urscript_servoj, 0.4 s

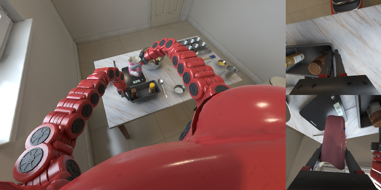R joints 58 29 -25 -2 42 -21 -79, 751 -185 200, 39 59 -71, -83 55 0, 60. L joints 18 26 -25 -3 6 -25 28, 572 -81 61, -17 -20 -96, 0 98 -20, 10. Torso joints 772. Camera 150 -26 822, 47 -18 -86, -35 -94 0
servoj([1.0132, 0.4983, -0.4447, -0.0411, 0.7301, -0.3617, -1.3869]) # right
rq_move(65) # right
servoj([0.3142, 0.4560, -0.4344, -0.0468, 0.1129, -0.4313, 0.4945]) # left
rq_move(224) # left
set_torso([0.772])

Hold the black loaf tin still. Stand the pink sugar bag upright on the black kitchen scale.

servoj([0.7910, 0.5538, -0.4199, -0.1372, 0.8285, -0.1558, -1.0334]) # right
rq_move(98) # right
servoj([0.3183, 0.4561, -0.4364, -0.0474, 0.1146, -0.4303, 0.4958]) # left
rq_move(254) # left
